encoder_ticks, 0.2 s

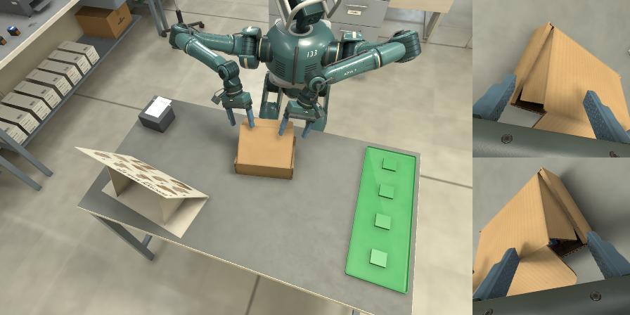R joints 137 51 -117 116 -73 63 -98, 454 -163 171, 39 25 -89, -28 -88 -38, 85. L joints 136 26 -117 107 109 -55 96, 471 35 169, 40 -24 -89, 29 -88 37, 85. Torso joints 256. Base. Camera 1176 69 1059, -52 -20 -83, -23 97 -9
3603,2633,712,3373,1219,2768,929,85,3593,2343,711,3266,3293,1423,3137,85,256,0,0,2048

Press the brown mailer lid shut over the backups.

3606,2619,727,3336,1241,2789,908,85,3594,2344,709,3270,3291,1426,3138,85,256,0,0,2048
